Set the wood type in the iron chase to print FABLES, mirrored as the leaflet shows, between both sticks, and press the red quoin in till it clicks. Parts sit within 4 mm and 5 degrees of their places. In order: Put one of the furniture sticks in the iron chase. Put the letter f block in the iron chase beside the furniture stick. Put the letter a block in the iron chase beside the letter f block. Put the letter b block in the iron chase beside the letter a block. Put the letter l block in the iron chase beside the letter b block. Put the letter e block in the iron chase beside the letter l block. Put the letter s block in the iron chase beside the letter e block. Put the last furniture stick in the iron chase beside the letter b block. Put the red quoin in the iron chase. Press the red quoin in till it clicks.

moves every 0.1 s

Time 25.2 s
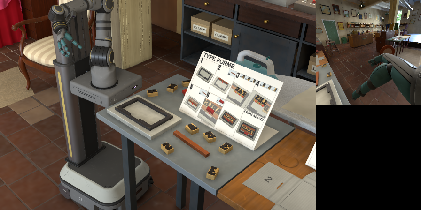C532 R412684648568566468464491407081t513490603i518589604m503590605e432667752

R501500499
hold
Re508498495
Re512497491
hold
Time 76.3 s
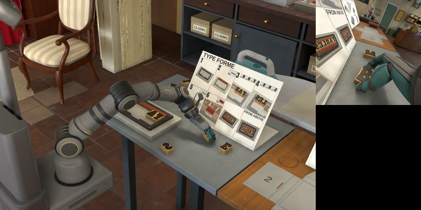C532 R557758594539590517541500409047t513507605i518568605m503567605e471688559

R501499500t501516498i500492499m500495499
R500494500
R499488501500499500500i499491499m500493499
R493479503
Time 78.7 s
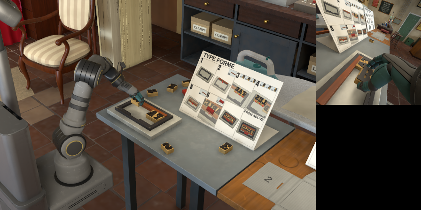C532 R479739634530590530570500429045t512509604i517567605m503567606e441668565

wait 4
Rt501515498
hold
hold
B500502498
B498508490
B496517479
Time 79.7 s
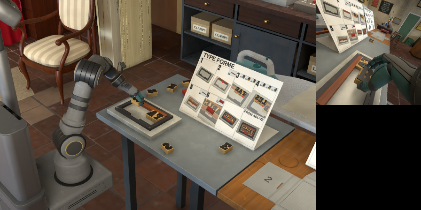C532 R480739634530591530570500428045t512509604i517567605m503567606e441668565

B495527467
B494537456
B492545446
B491551437
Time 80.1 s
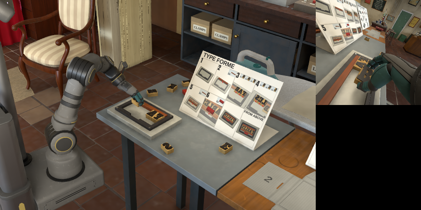C532 R479739634534591526561500420045t512509604i517567605m503567606e432668570

B491557430
B491562424
R501500501 B490566420
B490567418
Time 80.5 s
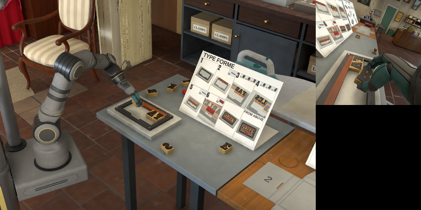C532 R479739633539590518542500409045t512509604i517567605m503567606e420668580

B490568418
B491566420
B491564423
B491560427
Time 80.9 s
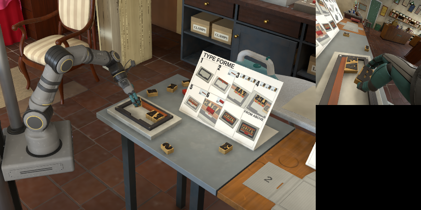C532 R479739632542590508520500402045t512509604i517567605m503567606e409668594

B491554433
B492547442
B493540451
B494532462
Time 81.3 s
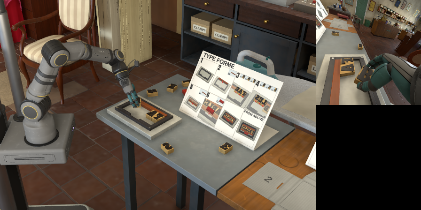C532 R478739631543590501503500400045t512509604i517567605m503567606e403668606

B496522473
B498512485
hold
hold
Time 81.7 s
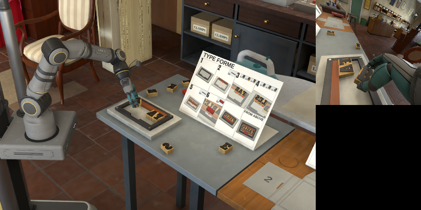C532 R479739631543590499497500400045t512509604i517567605m503567606e402668610

hold
hold
B500500500
Rt502515499 B499505495
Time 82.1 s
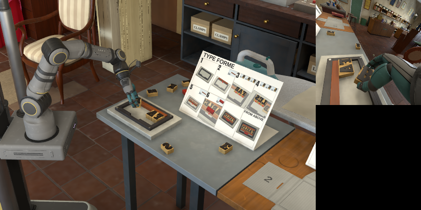C532 R478739631543590499498500400045t512509604i517567605m503567606e402668610

B499513485
B498524473
B497534462
B496543452
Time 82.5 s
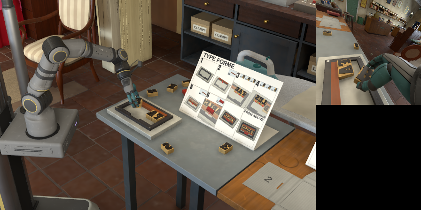C532 R479739631542591496491500400045t514509605i517567605m503567606e401668616

B496551443
B496558434
B497564428
Rt500515498 B497568424
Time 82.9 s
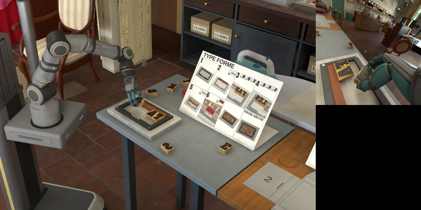C532 R480739632541590488472500404045t514509605i517567605m503566606e401668632

B497571421
B496571420
B496570421
B496567424
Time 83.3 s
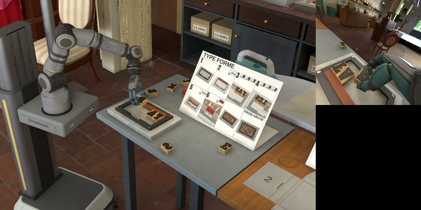C532 R483739633537590479451500413045t513509605i517567605m503567606e405668651

B497564429
B497558435
Rt499514498m501493498 B497550443
B497541453
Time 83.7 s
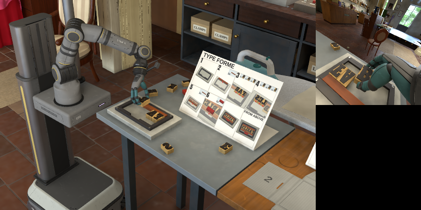C532 R485739634532590472436500424045t513509604i517567605m503566605e412668665

B497532464
B497522475
B498512487
hold
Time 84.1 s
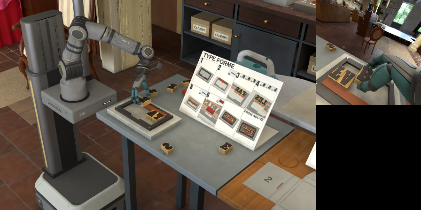C532 R486739634530590470430500429045t512509604i517566605m504566605e416668671

hold
hold
hold
R499503498
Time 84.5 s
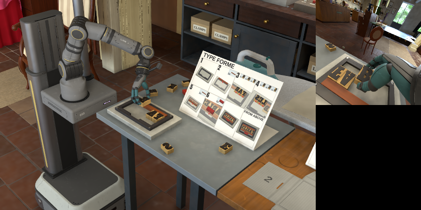C532 R486739634530590470430500429045t512509604i517566605m504566605e416668671

R498508495500501500500
R498513494
R499515494
R499513496
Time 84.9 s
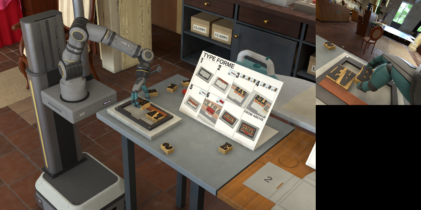C532 R485743632530590470429500429045t512509604i517566605m504566605e417669669

R499511497
hold
Rt501515499
hold
R499500499
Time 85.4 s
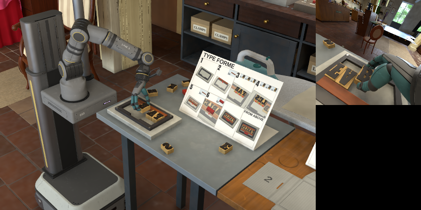C532 R485746632530590470429500429045t513509604i517566605m504566605e418670668

hold
R500501499
R501505499
R501510498501499500500
R501515498
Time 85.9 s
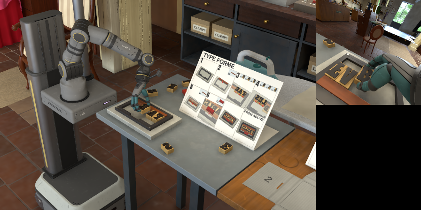C532 R486747631530591470429500429045t513509605i517566605m504566605e419671668

R500517498
R501514498
R502509498
hold
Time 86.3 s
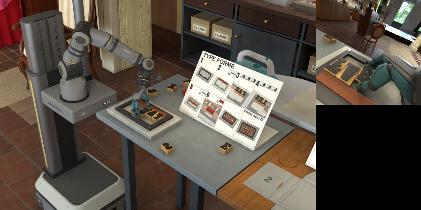C532 R486753631530591471430500429045t513509605i517566605m504566605e421672666

hold
hold
R500500499501500501500t501508500i500496500m500497500
R500500499502500501500t499500500i500499500m500499500
R500499499503500502500t500499500i500501500m500501500
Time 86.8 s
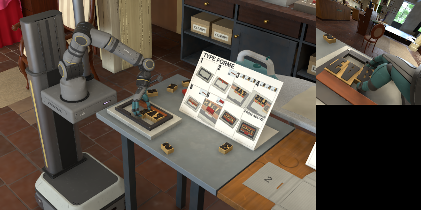C532 R486753631529591471430500429046t513508605i518567605m503567605e421673665

R500499498504500502500t500499500i500502500m500502500
R500497498507500499500t500498500i500503500m500502500
R499496497511501495500t500498500i500503500m500503500
R498493496515501492500t500496500i500505500m500506500
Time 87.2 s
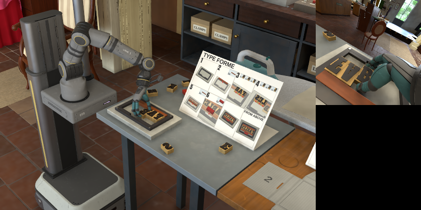C532 R486752630530593479429507429051t513505605i518570605m503569605e419672665

R499493497517501491500t500499500m500505500e480494496
R503494501514500493500
R507497506509500495500
R510499509
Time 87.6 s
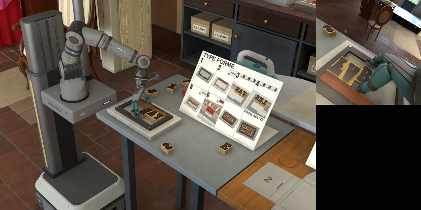C532 R487750631538592495430525433057t513504605i518573605m503574605e414671664

R510500509
R507500506
hold
hold
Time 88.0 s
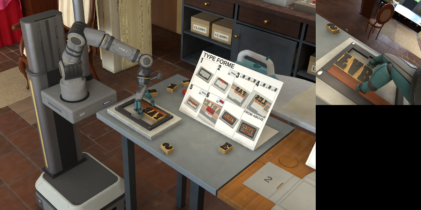C532 R490750634539592496431526433058t513504605i518574605m503575605e416672663

hold
R498496498t500497500i500504500m500503500
R497493497
R497489497
R499488499499499500500
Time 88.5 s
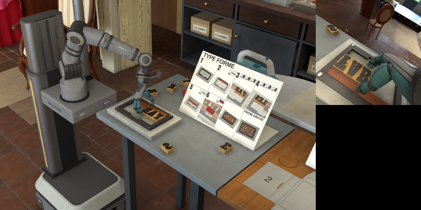C532 R489748633539592496431526433063t513502605i518578605m503578605e415671664

R503486504498495500500
R506484509496490500500i500499500
R511485516494483500500
R515487521492477500500
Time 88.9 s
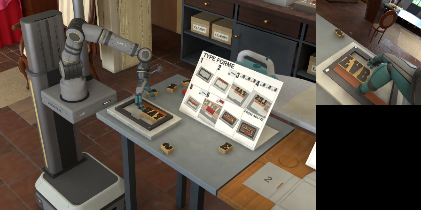C532 R491743636540592496439523425063t513501605i518577605m503578605e413669668

R519492526491472500500
R521495529490469500500
R522497530490468500500e497496510
R523497530490468499500e496497508
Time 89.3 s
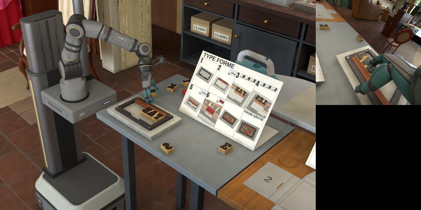C532 R499740647540592500471512405063t513501605i518577605m503578605e412667673

R522498529490468498500e496497507
R522499530491467498500
R522500530492467498500
R523500530492467498500
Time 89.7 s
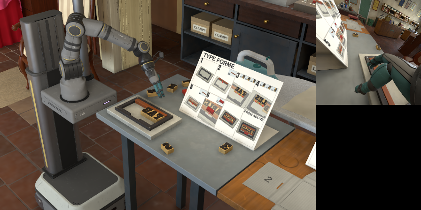C532 R507740658541591505512501401063t513501605i518577605m503578605e411666675

R523500529493467497500
R522500529493467497500
R522499529494467497500
R522499529494466497500
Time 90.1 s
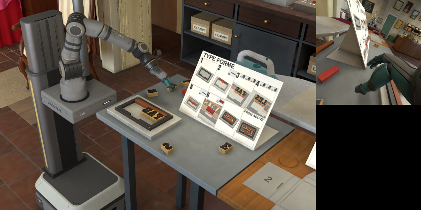C532 R516740669539591514551491415063t513501605i518577605m503578605e412666675

R523499529495466496500e507507484
R523500529495466496500
R523500528496467496500
R523500528497467497500
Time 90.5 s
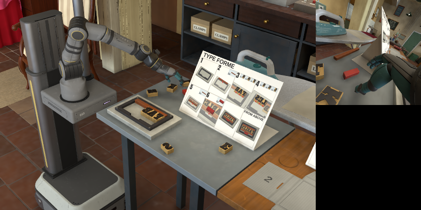C532 R524740681535591523582483445063t513501605i518577605m503578605e415669669

R524500528498467498500
R524501528499467500500
R524503526500467504500
R523504524502467507500
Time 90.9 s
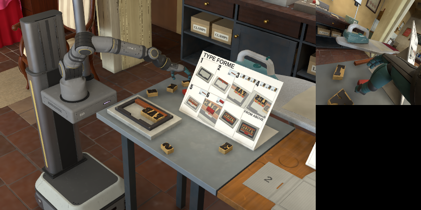C532 R532741692523592532597482483063t513501605i518577605m503578605e425683653

R522506523503468510500
R520509522504470511500m500499500
R516512519503474510500
R512513515503480509500
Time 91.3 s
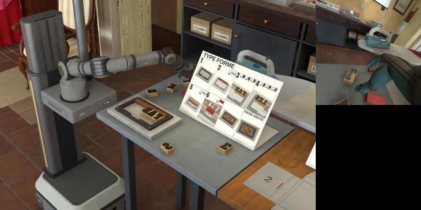C532 R539744701496592540598496520063t513501605i518577605m503577605e441706649

R507511510502487506500
R503508505501493503500
R501505501
R500501500
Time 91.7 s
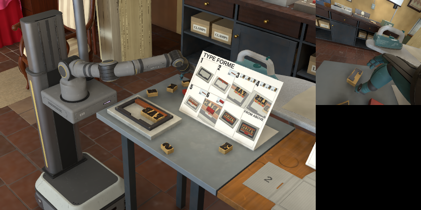C532 R541747703486590540595500532063t513501605i518577605m503577605e447712654

R500500500500500500500
R499499500
R499499499
hold
hold
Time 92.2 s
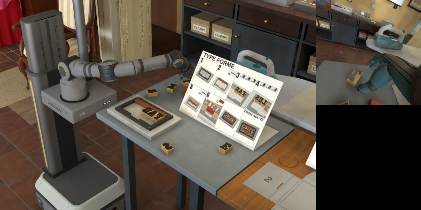C532 R541748703486590540595501532063t513501605i518577605m503577605e447712654

hold
R499498499
hold
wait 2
R500503503
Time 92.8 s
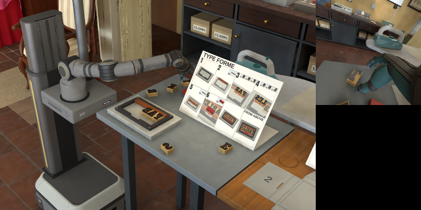C532 R541747703486590540595501532063t513501605i518577605m503577605e447712654

R500508507500501500500
R499514512500502500500e501507499
R498518514500502499500e501508498
R497520513
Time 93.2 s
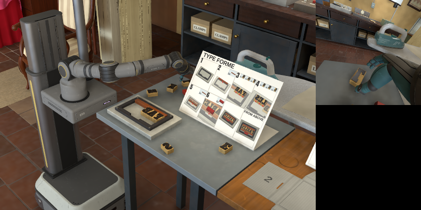C532 R541752707487590541595500530063t513501605i518577605m503577605e448714654

R497519511
R498514507
R499509504
R499504500
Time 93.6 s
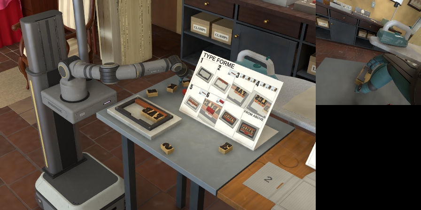C532 R540758710487591541595500530063t513501605i518577605m503577605e448715654

hold
hold
hold
Rt500502500i500497500m500497500
Rt500504500i500494500m500495500
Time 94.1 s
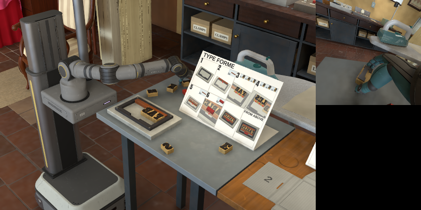C532 R540758710487591541595500530061t513502605i518575605m503575605e448716654

Rt500504500m500495500
Rt500504500i500495500m500495500
Rt500504500i500495500m500495500
Rt500504500i500495500m500495500
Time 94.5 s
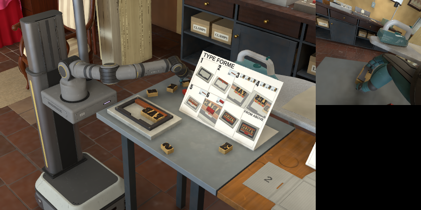C532 R540758710487591541595500530049t513507605i518569605m503569605e448716654

Rt500504500i500495500m500495500
Rt500499500i500499500m500495500
Rt500503500i500498500m500499500
Rt500509499i500495499m500499499
Rt501515499i500492499m500498499
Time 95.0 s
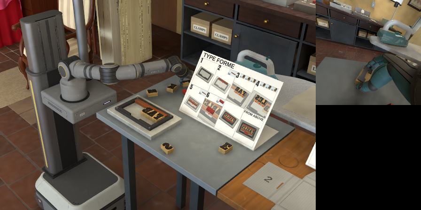C532 R540758710487591541595500530046t513508604i518566605m503567605e448716654

Rt501515499i500492499m500496499
Rt501515499i500490499m500494499
R499494500
R499489499500501500500
R496480496499505501500
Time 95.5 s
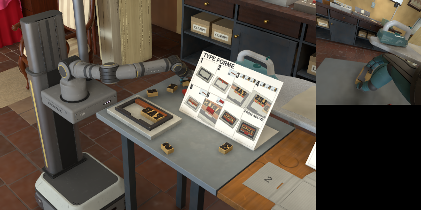C532 R540757710487591541596500530045t513508605i518566605m503567605e448715654

R492475491497509502500
R486470484494515503500
R481470478491521505500
R476473473490527505500e469448500
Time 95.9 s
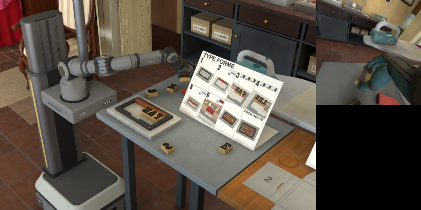C532 R536747705491593537599505513045t513508605i518566605m503567605e442702652

R473478470489531505500e467448506
R472483468489532505500
R472488468489533505500
R473492468490533503500
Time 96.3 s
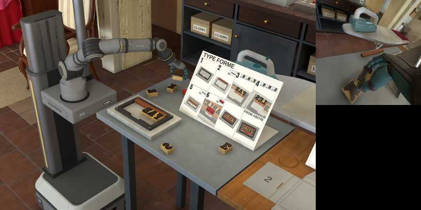C532 R526741694498597526596510473045t513508605i518566605m503567605e430684656

R473496468490534502500
R473498468491534501500e479472525
R472499468492534501500e482478524
R472499468493534499500e485482523
